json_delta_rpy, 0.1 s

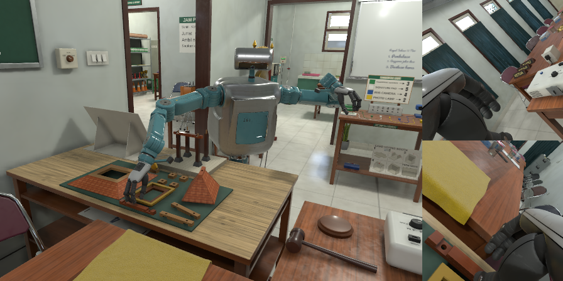R 540 -712 53, 8 -10 -99, 65 -75 12, 29, tips 15 25 124, 21 69 125, 4 68 125. L 548 296 347, 50 0 -87, -87 0 -50, 34, tips 15 -22 125, 21 -71 126, 4 -71 125. Base. Camera 1537 -816 592, -89 36 -30, 37 93 2

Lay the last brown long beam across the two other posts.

{"right": {"position": {"x": 0.7, "y": -1.4, "z": -4.8}, "grip": 0.27}}
